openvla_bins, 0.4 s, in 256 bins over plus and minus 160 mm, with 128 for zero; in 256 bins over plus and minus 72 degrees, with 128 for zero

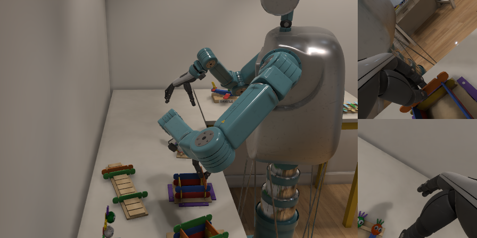R 6 -74 1565, -2 92 40, -96 -13 25, 96, tips 15 -12 123, 21 106 124, 4 106 125. L 85 191 1257, 3 93 38, -100 5 -5, 0, tips 15 -40 125, 24 -54 125, 6 -53 125. Base. Camera 1508, 2 -92 -40

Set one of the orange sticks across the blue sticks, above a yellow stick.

128 128 128 128 128 128 255 128 128 128 128 128 128 128 128 128 127 133 130 128 128 128 0 127 128 128 128 128 128 128 128 128 128 128 128
